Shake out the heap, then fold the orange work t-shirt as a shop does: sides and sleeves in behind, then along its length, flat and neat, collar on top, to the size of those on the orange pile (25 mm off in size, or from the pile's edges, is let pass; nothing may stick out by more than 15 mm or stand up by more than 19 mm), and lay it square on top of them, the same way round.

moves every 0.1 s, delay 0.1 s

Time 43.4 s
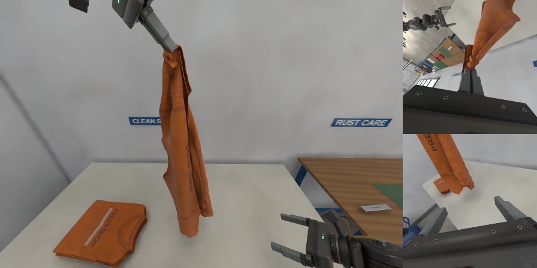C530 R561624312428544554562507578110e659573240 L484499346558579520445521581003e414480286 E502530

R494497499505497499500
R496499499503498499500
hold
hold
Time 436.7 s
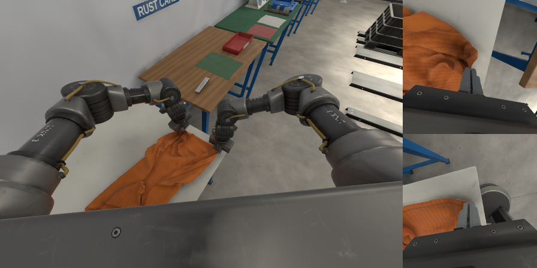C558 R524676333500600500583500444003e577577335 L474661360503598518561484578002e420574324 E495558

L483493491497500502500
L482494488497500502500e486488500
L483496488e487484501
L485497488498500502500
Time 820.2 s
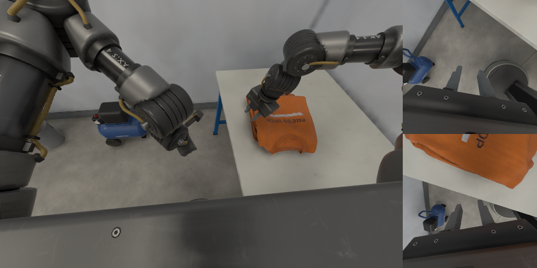C558 R554621351488598517552521417036e617535323 L488621318513592537551526418037e441523325 E495558

R502500500500500500500 B520500499
B530500500
B539500500
B547500500
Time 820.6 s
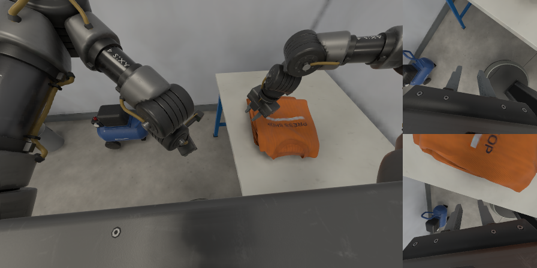C558 R554621351488598517552521417036e617535323 L488621318513592537551526418037e441523325 E495558

B555500500
B561500501
B565500500
B569500500
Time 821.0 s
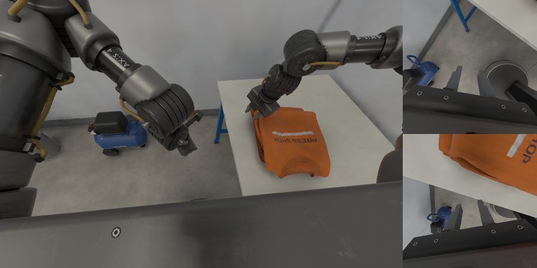C558 R554621351488598517552521417036e617535323 L488621318513592537551526418037e441523325 E495558

B572500500
B574500500
B573500500
B571500500
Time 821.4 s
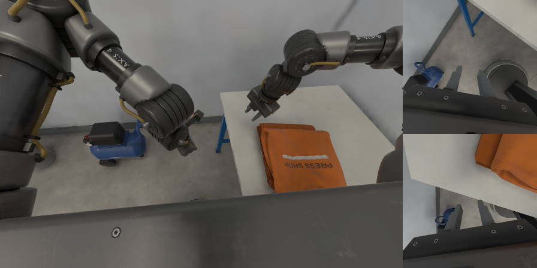C558 R554621351488598517552521417036e617535322 L488621318513592537551526418037e441523324 E495558

B567500500
B563500500
B558500500
B551500500
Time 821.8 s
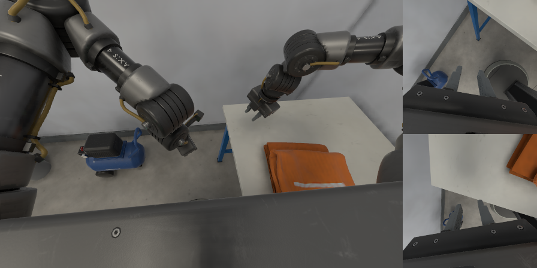C558 R554621350488598517552521417036e617535322 L488621318513592537551526418037e441523324 E495558

B544500500
B535500500
B526500500
B516500500
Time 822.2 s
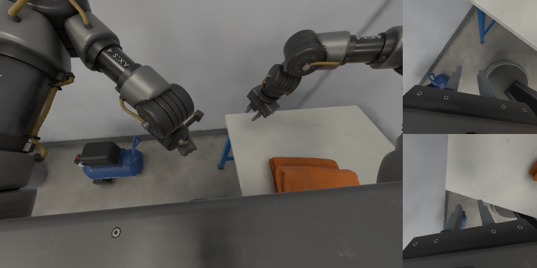C558 R554622350488598517552520417036e617535322 L488621318513592537551525418037e441523324 E495558

hold
B501500495
B500500488
B501500479
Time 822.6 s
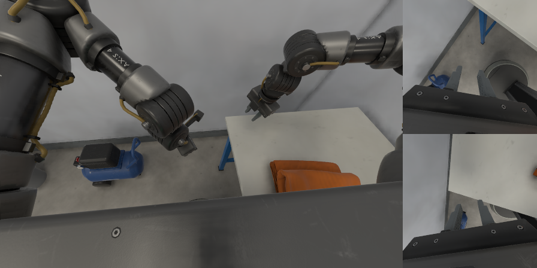C558 R554621351489598517552521417036e617535323 L488621318513592537551526418037e441523325 E495558

B502500472
R501501501 L501501501 B503500465
R501500499 L501500500 B504500458
B504500450
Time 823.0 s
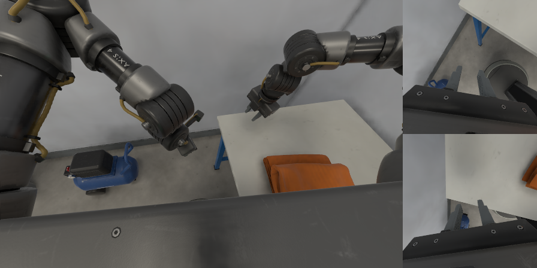C558 R554621350489598517552521417036e617535322 L488621318513592537551526418037e441523324 E495558

R501499499 B505500443
B505500439
R501500500 L501500500 B506500433
B506500428
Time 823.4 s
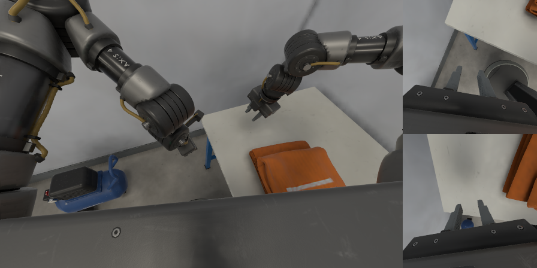C558 R554621350488598517552521417036e617535322 L489621318513592537551526418037e441523325 E495558

B507500423
B507500420
B507500417
B507499413
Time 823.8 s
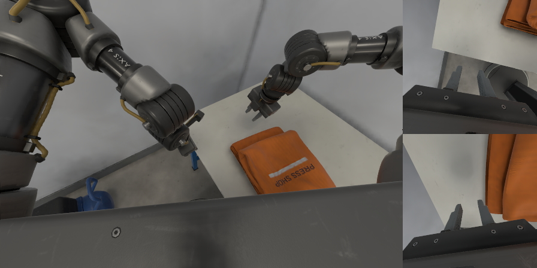C558 R554621350488598517552521417036e618535322 L489621318513592537551526418037e441523325 E495558

B508499413
B508499411
B508499411
B507499411
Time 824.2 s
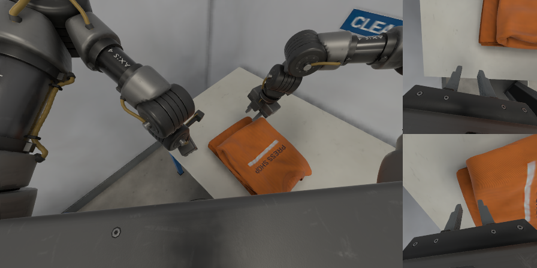C558 R554621350488598517552521417036e618535322 L489621318513592537551526418037e441523324 E495558

B507499414
B507499415
B508499417
R500500500 L500500500 B507499421
